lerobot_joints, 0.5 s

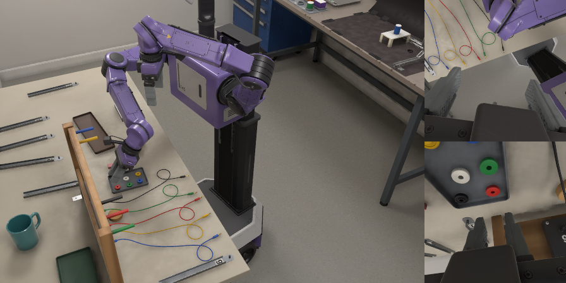R joints 100 -5 71 79 -81 -96 -45, 547 81 67, 53 -18 -83, 30 95 -1, 28. L joints 159 38 60 95 11 -133 53, 393 177 416, 0 0 -100, -70 -71 0, 94. Torso joints 678. Base. Camera 962 1199 1169, -47 -61 -64, -79 62 0
{"right_j1.pos": 99.8, "right_j2.pos": -4.9, "right_j3.pos": 70.8, "right_j4.pos": 79.2, "right_j5.pos": -81.3, "right_j6.pos": -96.2, "right_j7.pos": -44.6, "right_grip.pos": 30, "left_j1.pos": 159.3, "left_j2.pos": 37.9, "left_j3.pos": 59.7, "left_j4.pos": 94.6, "left_j5.pos": 10.6, "left_j6.pos": -132.6, "left_j7.pos": 53.0, "left_grip.pos": 100, "t1.pos": 678.0, "forward.pos": 0.0, "left.pos": 0.0, "turn_left.pos": 0.0}

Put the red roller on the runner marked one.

{"right_j1.pos": 98.6, "right_j2.pos": -4.8, "right_j3.pos": 69.6, "right_j4.pos": 79.5, "right_j5.pos": -83.8, "right_j6.pos": -93.9, "right_j7.pos": -44.8, "right_grip.pos": 10, "left_j1.pos": 159.3, "left_j2.pos": 37.9, "left_j3.pos": 59.7, "left_j4.pos": 94.6, "left_j5.pos": 10.6, "left_j6.pos": -132.6, "left_j7.pos": 53.0, "left_grip.pos": 100, "t1.pos": 678.0, "forward.pos": 0.0, "left.pos": 0.0, "turn_left.pos": 0.0}
